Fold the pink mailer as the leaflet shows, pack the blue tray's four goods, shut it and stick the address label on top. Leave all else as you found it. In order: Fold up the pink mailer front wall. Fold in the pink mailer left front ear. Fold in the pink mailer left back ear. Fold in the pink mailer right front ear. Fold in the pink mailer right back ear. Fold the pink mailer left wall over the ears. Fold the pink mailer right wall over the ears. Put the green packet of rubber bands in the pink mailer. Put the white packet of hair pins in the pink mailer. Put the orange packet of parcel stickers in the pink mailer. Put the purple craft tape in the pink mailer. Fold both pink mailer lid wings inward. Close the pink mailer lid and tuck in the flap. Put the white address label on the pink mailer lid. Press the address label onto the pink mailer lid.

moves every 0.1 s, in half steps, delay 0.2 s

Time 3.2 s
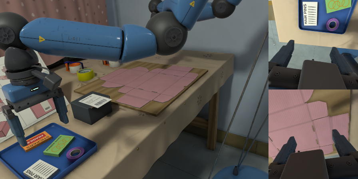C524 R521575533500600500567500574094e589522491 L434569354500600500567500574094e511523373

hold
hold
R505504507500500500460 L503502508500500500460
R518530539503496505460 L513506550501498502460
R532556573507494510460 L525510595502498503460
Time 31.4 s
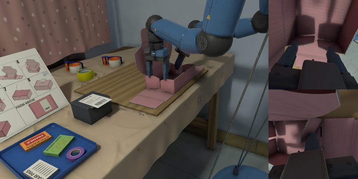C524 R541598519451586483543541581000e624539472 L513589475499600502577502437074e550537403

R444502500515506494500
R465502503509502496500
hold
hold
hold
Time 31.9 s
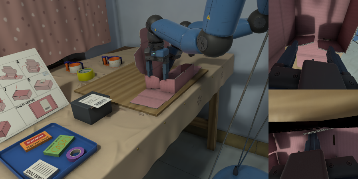C524 R528598516456590500549524584000e620538472 L513589475499600502578502437075e550537403

hold
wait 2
R511462495
R526426489503502500540
R551436493511506495500
R570464502517510490500
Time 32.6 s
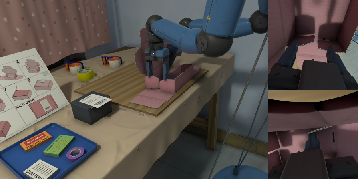C524 R530592515456590501550523584000e621538471 L513589475499600502578502437075e550537403

R577490512524512488500
R572512518526512489500
R537546521519508492500
R499574520508504494500
R483574517
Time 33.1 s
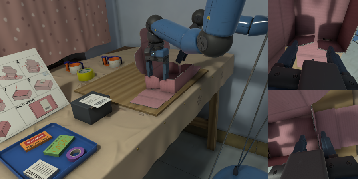C524 R548587517464591523559503581040e635539462 L513589475499600502578502437075e550537403

R483558510
R491532504
hold
R498500501
R498500501500500500460
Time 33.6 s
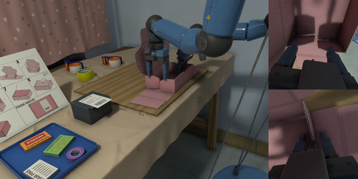C524 R545602520466591525559500580040e632539464 L513589475499600502578502437075e550537403

hold
hold
hold
hold
hold
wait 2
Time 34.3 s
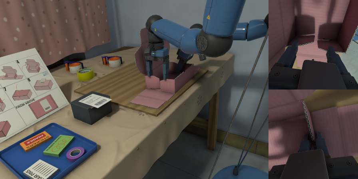C524 R545602520466591525559500580019e632539464 L513589475499600502578502437075e550537403

hold
hold
L500486483500490493460
L496458471502478489460
L484462470508466487460
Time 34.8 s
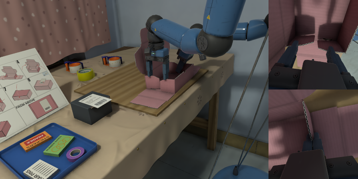C524 R545602520465591524559501581007e632539464 L513589475498600502578502437074e550537403

L475486464508456484460
L468500459509450481460
L467502457512448482461
L467502457512448482500
L467504457512448482500
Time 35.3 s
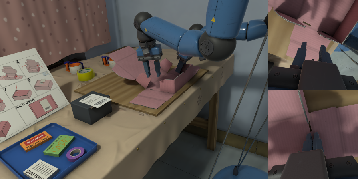C524 R545602520466591525559501580006e632539464 L508583465511599510594493467034e550538397

R500502500497500502500 L467502457512446482500
R500502500493500505500 L467502457512446482500
R501502502492500506500 L467502457512446482500
R501504502490500507500 L467504457511448480500
R501504502490500507500 L466502458512448482500
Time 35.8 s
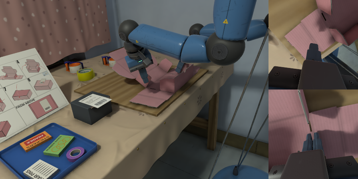C524 R545602520464591523559503580006e632539464 L499583453518594529596477516000e552539390

R501504502490500507500 L468504459512448482500
R501504502 L469512460511450480500
L468526469509458481500
L474562487508476480500
L481592508506492481500
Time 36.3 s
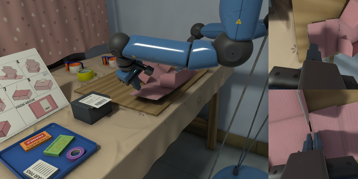C524 R545602521460590516559512580006e632539464 L489585441515586549570456556000e555539386

L501578529504500488500
L520546542501502494500
R500504500504500499500 L527520542
R500504500508500497500 L524498534498500501540
R500504500509500496500 L522460528500500500540
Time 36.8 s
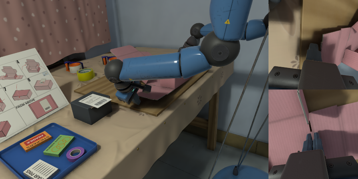C524 R545602521460590516559512580006e632539464 L488603446523581555557444560000e549539388

R496504498509500496500 L520428528501500502540
R496504498508500494500 L523420533499500506540
R497502500511502495500 L528424539497498510540
L531438544495498513527
R500502500 L535452549494498516500
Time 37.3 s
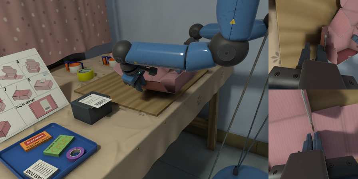C524 R545602520464591521559504581007e632539464 L493590454520582554558445561019e554539387

L538464557492496520500
L539474558493496522500
L525484536498498514500
L508494511
R499502498502500499500 L500500500
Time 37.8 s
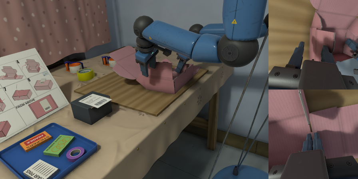C524 R545602520465590524559501581006e632539464 L503578468503587549564461566045e559539385

hold
R500502500
hold
L509504509
L523512525502500503500
